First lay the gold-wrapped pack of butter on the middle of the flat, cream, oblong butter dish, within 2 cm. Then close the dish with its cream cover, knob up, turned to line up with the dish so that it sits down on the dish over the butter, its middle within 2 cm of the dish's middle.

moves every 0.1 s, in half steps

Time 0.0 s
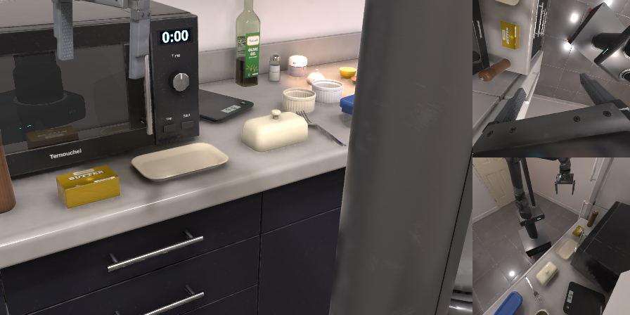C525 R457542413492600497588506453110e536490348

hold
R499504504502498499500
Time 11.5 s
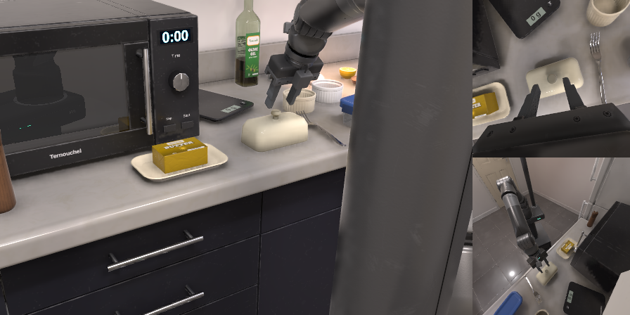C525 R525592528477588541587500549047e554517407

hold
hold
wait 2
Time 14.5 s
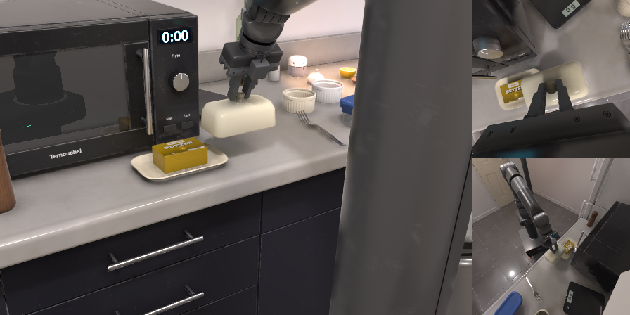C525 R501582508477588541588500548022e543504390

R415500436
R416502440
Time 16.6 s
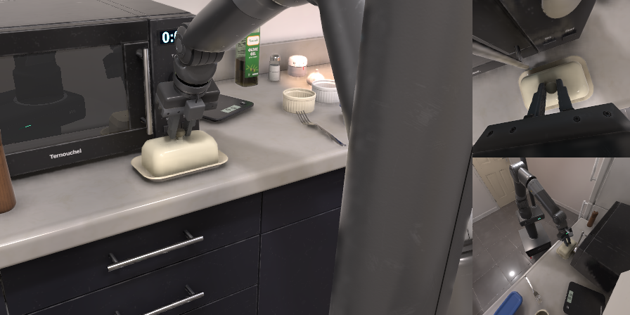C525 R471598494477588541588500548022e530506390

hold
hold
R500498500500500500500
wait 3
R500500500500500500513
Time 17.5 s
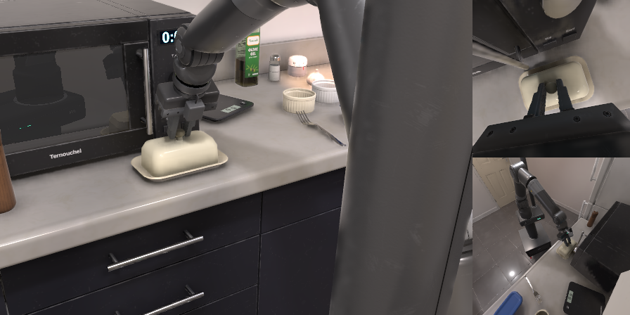C525 R471598494477588541588500548027e530506390

hold
R500498500500500500520
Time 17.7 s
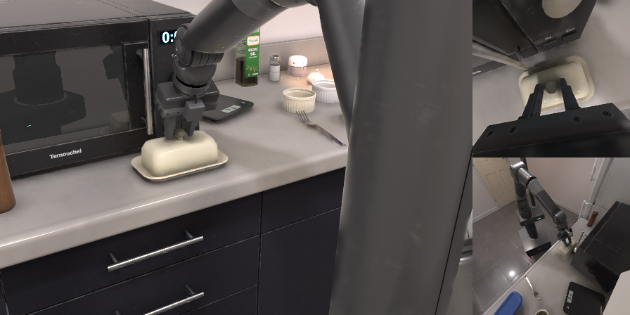C525 R471598494477588541588500548035e530506390

R503494495
R505486490500500500533
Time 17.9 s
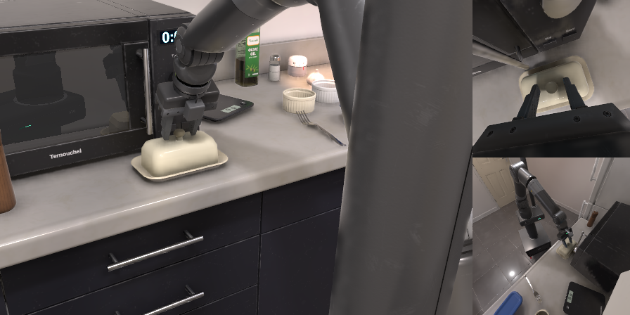C525 R471597494477588541588500548053e530506390

R509468484
R514448478500500500540
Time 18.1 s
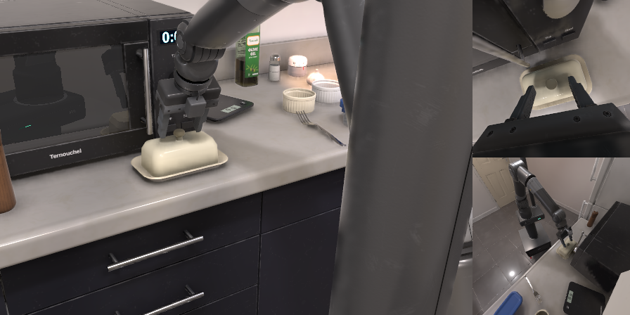C525 R472594492477588541588500548071e531504388

R516426471500500500539
R518412466
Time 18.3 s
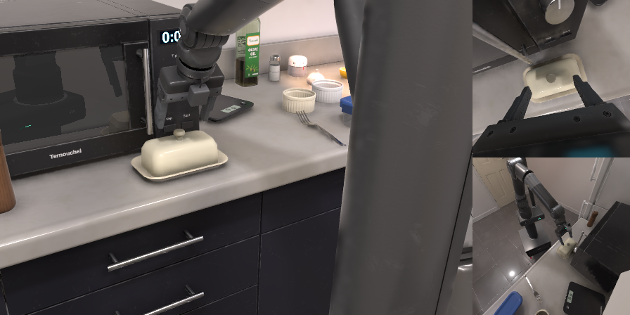C525 R474587489477588541587500548089e533501383

R517414469
R514428474
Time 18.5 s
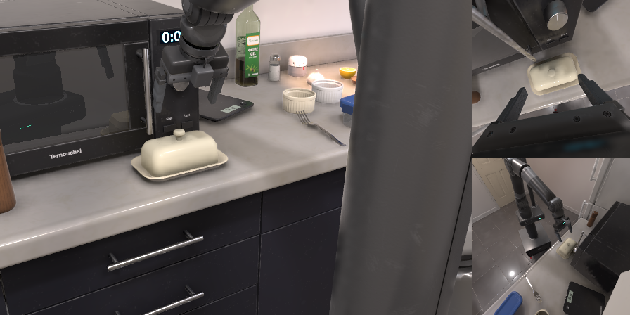C525 R476577485477588541588500548107e536498377

R509450482
R507468489
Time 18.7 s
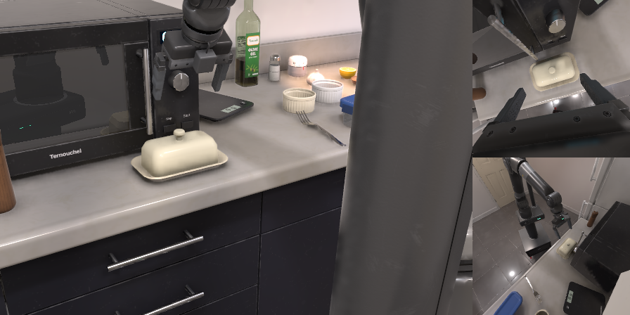C525 R477571483477588541587500548110e537496373

R503484495
hold
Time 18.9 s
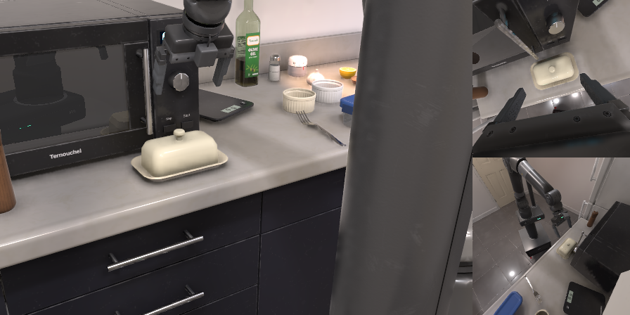C525 R478569483477588541587500548110e537496372

R500500500
hold
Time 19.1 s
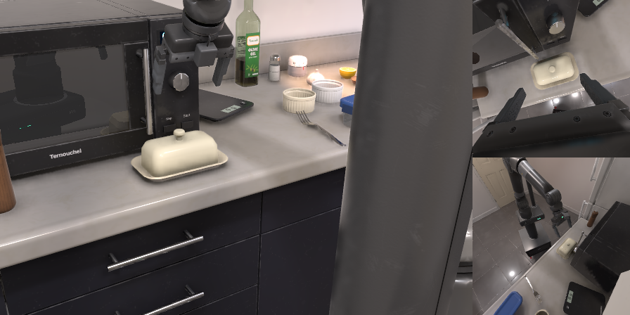C525 R478569483477588541587500548110e537496372

hold
hold
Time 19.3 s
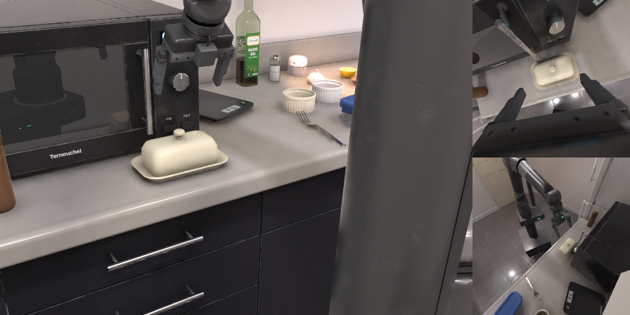C525 R478569483477588541587500548110e537496372

hold
hold
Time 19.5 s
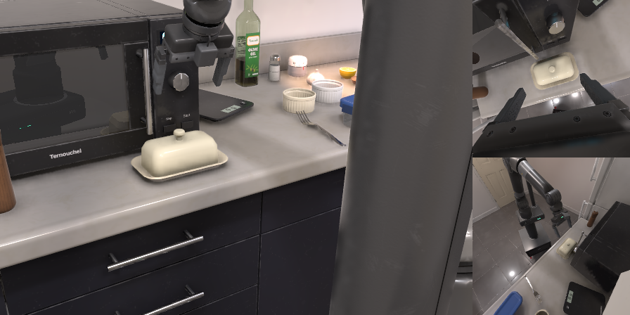C525 R478569483477588541588500548110e537496372

hold
hold
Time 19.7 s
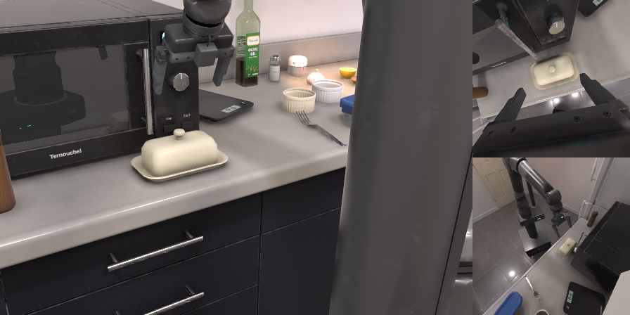C525 R478569483477588541588500548110e537496372

done
